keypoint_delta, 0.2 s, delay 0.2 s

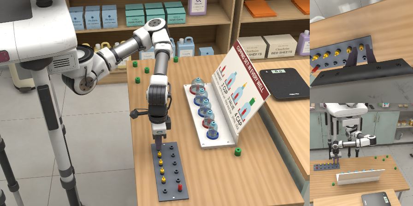R -3 953 987, 0 100 0, -10 0 100, 25. Base. Camera 991, -1 61 79, 100 2 0

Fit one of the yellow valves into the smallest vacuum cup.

R500507500498501525503501475
